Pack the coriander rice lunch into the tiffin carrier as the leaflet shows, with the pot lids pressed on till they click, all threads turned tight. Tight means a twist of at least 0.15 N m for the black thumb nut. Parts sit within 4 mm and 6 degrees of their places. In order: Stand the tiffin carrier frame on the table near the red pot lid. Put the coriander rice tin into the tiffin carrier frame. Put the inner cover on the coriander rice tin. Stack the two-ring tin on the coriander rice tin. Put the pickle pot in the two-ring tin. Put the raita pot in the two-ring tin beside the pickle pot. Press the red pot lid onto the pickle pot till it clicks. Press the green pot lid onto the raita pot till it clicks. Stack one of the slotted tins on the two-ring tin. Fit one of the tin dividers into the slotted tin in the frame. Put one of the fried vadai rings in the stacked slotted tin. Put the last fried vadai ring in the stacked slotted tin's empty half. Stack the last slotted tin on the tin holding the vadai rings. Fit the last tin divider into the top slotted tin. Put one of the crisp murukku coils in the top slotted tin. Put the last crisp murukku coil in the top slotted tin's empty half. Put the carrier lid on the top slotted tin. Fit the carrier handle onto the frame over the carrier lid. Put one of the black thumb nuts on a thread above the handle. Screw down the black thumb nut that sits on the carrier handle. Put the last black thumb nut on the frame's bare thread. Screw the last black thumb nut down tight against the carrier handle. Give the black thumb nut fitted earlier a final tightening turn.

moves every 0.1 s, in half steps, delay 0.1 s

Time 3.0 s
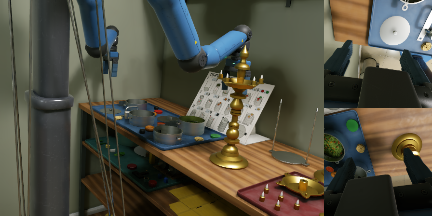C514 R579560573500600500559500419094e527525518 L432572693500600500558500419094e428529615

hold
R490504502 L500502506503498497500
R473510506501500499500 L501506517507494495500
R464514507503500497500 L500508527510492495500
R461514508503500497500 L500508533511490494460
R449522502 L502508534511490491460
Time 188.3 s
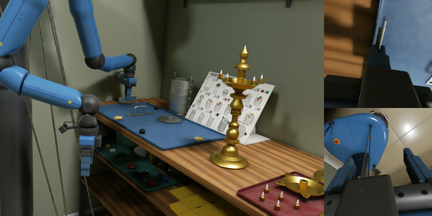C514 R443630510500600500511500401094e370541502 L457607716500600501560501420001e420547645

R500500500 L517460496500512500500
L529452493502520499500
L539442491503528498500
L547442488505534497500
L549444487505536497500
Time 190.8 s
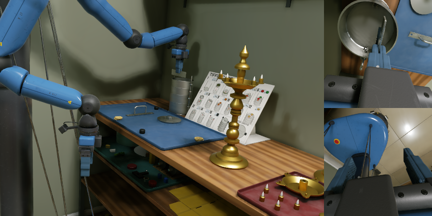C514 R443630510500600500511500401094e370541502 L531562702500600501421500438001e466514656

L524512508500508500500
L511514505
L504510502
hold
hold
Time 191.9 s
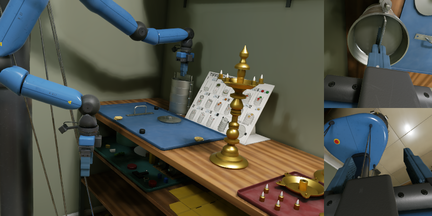C514 R443630510500600500511500401094e370541502 L535567703500600500419499442001e469508658

L499522498
L500522500
L500520500
L500518500
L500520500
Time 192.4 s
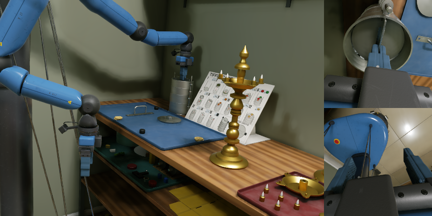C514 R443630510500600500511500401094e370541502 L535573703500600500419500442001e469508658

L500518500
L500516500
L500508500
hold
hold
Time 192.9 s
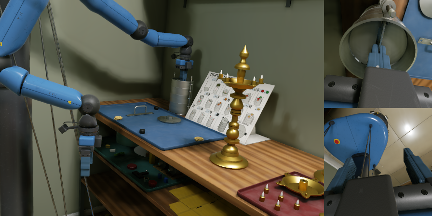C514 R443630510500600500511500401094e370541502 L535576703500600500419500442001e470507659

L500502500500500500514
hold
hold
hold
hold
hold
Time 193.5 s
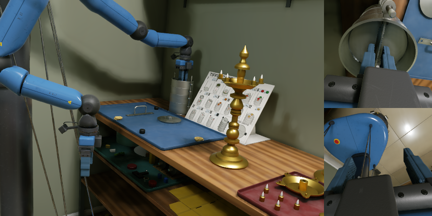C514 R443630510500600500511500401094e370541502 L535577703500600500419500442015e470507658

L497488499
L497472499
L499462498500500500540
L498456497500498500540
L490462492501496497540
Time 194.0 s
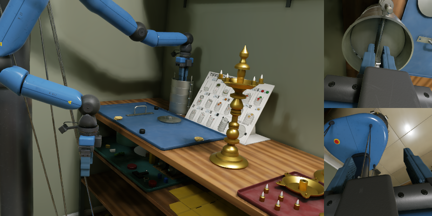C514 R443630510500600500511500401094e370541502 L535570703500600500419500442015e469510658

L481478482501492497540
L466490470501486497530
L451492458504480495500
L438498447504474492500
L427508438504470492500
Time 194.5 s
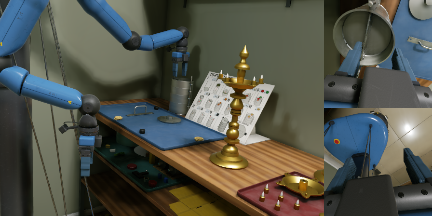C514 R443630510500600500511500401094e370541502 L526565695504600503427505432060e457528649

L422518437502468492500
L422528437500466493500
L424536440499466496500
L424544440498464497500
L425546442494464499500
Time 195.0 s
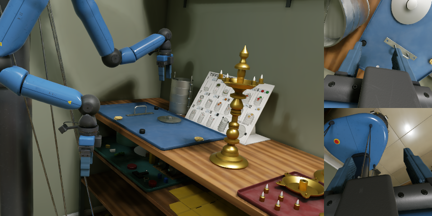C514 R443630510500600500511500401094e370541502 L505572678510599507452511413060e435546633

L426546443494464502500
L426546443493464504500
L427546445493464507500
L428544447492466510500
L428542447492466510500
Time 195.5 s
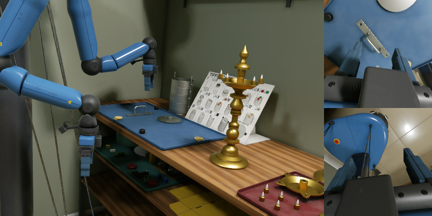C514 R443630510500600500511500401094e370541502 L485584663505600504485505401060e415552621

L428540447492466510500
L430538448493466512500
L430538448493466512500
L432536452495468511500
L440534456498472511500
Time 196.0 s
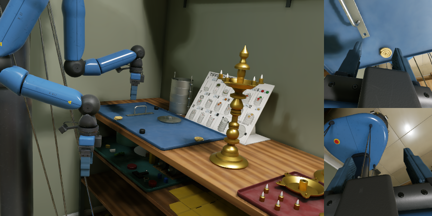C514 R443630510500600500511500401094e370541502 L465595648495600498517499402060e398553611

L453526466498478508500
L465520476499484506500
L471518478499486503500
L479516483499490503500
L490506492
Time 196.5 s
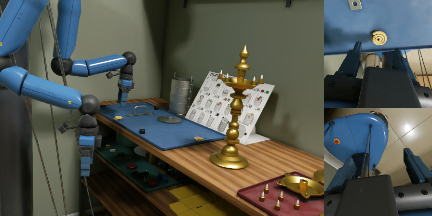C514 R443630510500600500511500401094e370541502 L454602640489599496535500406060e389552607

L496500498
hold
hold
L500522500500498500500
L500544500
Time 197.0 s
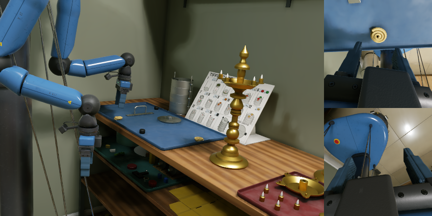C514 R443630510500600500511500401094e370541502 L454603640489599496536500407060e389552606

L498554501
L498554501
L497550499
L497540499
L497522499
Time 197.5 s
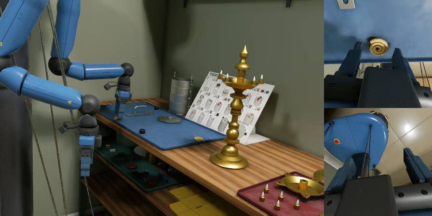C514 R443630510500600500511500401094e370541502 L453617640489599495536500407060e389552606

hold
hold
L500498500500500500497
L500498500500500500496
hold
hold
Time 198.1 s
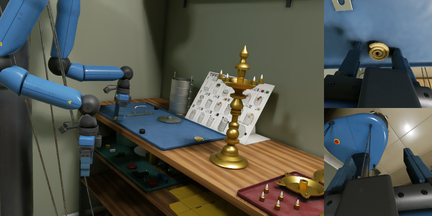C514 R443630510500600500511500401094e370541502 L453619639489599496536500407057e388552606

L500500500500500500497
hold
L500500500500500500497
hold
L500500500500500500497
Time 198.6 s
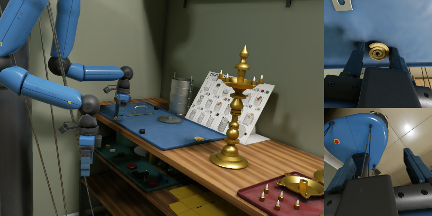C514 R443630510500600500511500401094e370541502 L453619639489599496536500407050e388552606

hold
L500500500500500500497
hold
L500500500500500500497
hold
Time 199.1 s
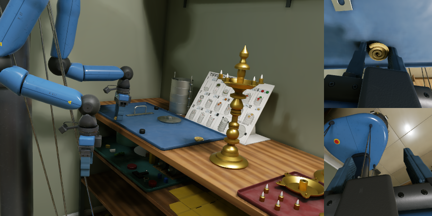C514 R443630510500600500511500401094e370541502 L453619639489599496536500407042e388552606

hold
hold
L500484500
L504472502
L507474507500498500500
L513480513
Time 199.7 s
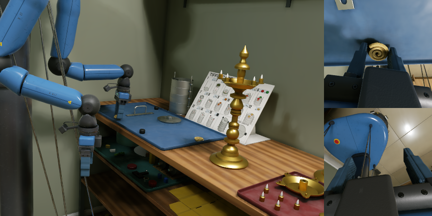C514 R443630510500600500511500401094e370541502 L453615640489599496536500407042e389552606

L521482520500498500500
L524484525500498500500
L523486523500498500500
L519490518500498500500
L509494511
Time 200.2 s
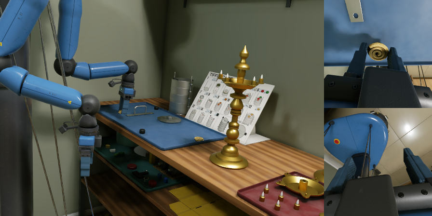C514 R443630510500600500511500401094e370541502 L459611645489599495538500408042e396553609

L502498503
hold
hold
B500499500
B504492500
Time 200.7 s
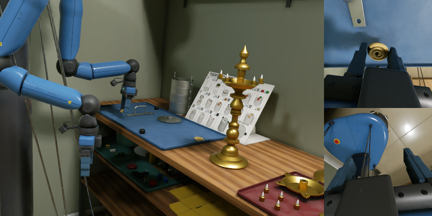C514 R443630510500600500511500401094e370541502 L460610646489599495539500408042e396553610

B511481499
B515473499
B513476499
B507487499
hold
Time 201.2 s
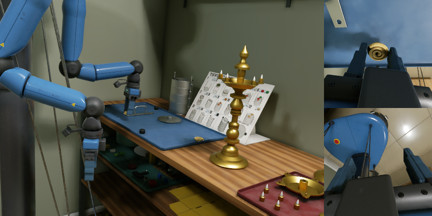C514 R451630499500600500511500401094e377541492 L467610635489599496539500408042e403553600

hold
hold
hold
hold
hold
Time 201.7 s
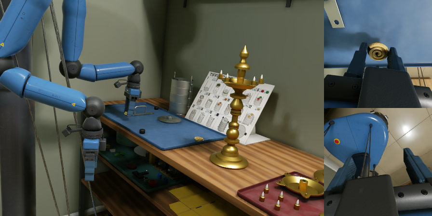C514 R449629502500600499511499401094e376541492 L466611638490599495539499408042e403553600

hold
hold
hold
L508490516 B500500500
L521480524501498497500
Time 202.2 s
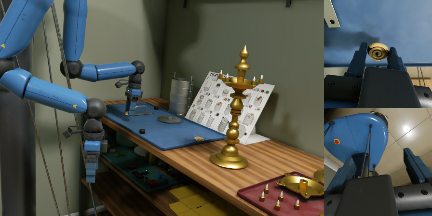C514 R450630500500600500511500401094e376541492 L467610637489599495538500408042e404553601

L528474524503496498500
L532470527503496498500
L542460541502496496500
L552450556502494496500
L559446566504494495500
